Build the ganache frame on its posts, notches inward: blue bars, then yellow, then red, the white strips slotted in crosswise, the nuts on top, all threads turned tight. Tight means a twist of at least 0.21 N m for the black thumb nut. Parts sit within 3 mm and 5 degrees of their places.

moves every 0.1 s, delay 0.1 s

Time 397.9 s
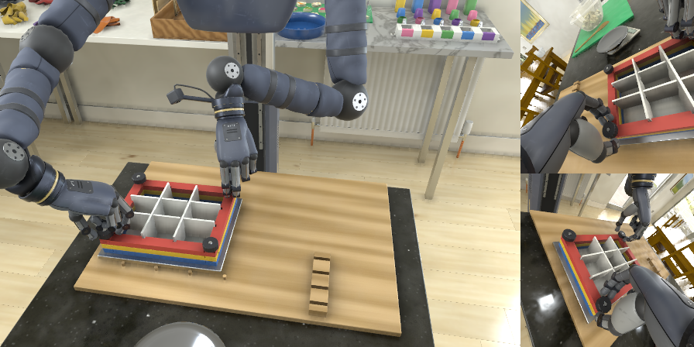C538 R429638387500600500591500541029t515524624i524569626m506569625r490540566l478539559e398578449 L485639418500600500481500598029t515476624i523431625m507431625r490460566l479461559e551619470

Rt500505500i500495500m500495500 L501500500500501500500t500496500i500504500m500505500
R500500500500501500500t500505500i500494500 L501500500500502500500m500505500
R500500500500502500500t500501500i500494500m500495500 L500500500500502500500t500496500i500504500m500506500
R501500500500503500500i500499500m500498500 L499499500500503500500t499501500i500505500m500500499
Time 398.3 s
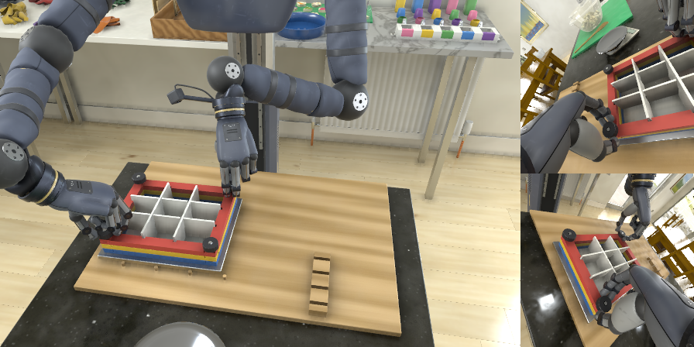C538 R429638387500600500592500540023t515527625i524565626m506565625r490540566l478539559e397578450 L485639418500600500483500599023t516473624i524434625m507434626r490460566l479461559e552619470

R500500500500505500500t500507498i499497499m500498499 L500499500500505500500m500500499
R500500500500507500500t501516496i499494498m500495498r500500497l501500498 L500500501500507500500t500495499i500502499m500504498r500500499
R500500500500517500500t502521494i499491497m500492497 L499500501500517500500t501488497i499504498m499508498r500500497l500500498
R500500500500530500500m500492496r500500497l501500497e472510525 L499500501500531500500e533489489
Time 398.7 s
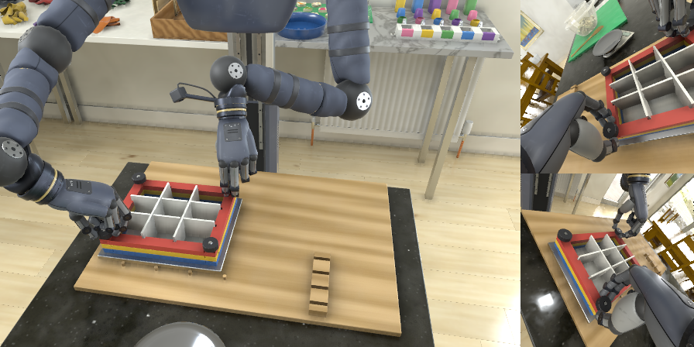C538 R429638387500600500595500531021t514528624i524564626m506564625r490540564l479539558e394580453 L485639418500600500492500600022t515473624i524436625m507435625r490460566l479461559e556618469

R500500500499543500500i498490497m500491496r500500497 L499500501500543500500t500488497i499506498m500508498r500500497l501500497
R501500500499551500500r500500497l500500498 L499500501500551500500r500500497
R500499500500552499500r500500497l500500498 L499499501500552501500r500500497l501499498
R500499500500549498500t503519494m499492497r500500497l500501498 L499499501501549501500t500488497r500500497l500500498
